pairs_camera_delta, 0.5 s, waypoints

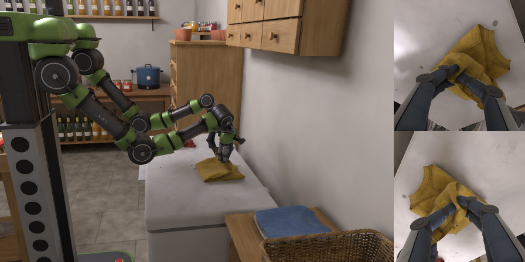R 127 128 1269, -7 93 36, -57 26 -78, 0, tips 0 -12 145, 12 3 148, -12 6 147. L 99 88 1384, -5 96 26, 82 18 -54, 0, tips 0 3 144, 12 -9 148, -12 -12 142. Base. Camera 1484, 1 -95 -32

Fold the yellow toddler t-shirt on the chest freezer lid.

R: position x=-53 y=-48 z=-30 rotation rx=+2.0 ry=+3.0 rz=-8.6 thumb thumb_x=+0 thumb_y=+29 thumb_z=-16 index index_x=+0 index_y=-25 index_z=-14 middle middle_x=+0 middle_y=-23 middle_z=-12 | L: position x=-52 y=-49 z=-30 rotation rx=+2.1 ry=+2.9 rz=-8.3 thumb thumb_x=+0 thumb_y=-23 thumb_z=-14 index index_x=+0 index_y=+28 index_z=-14 middle middle_x=+0 middle_y=+6 middle_z=-2 | base forward=+0 left=+0 turn_left=+0.0
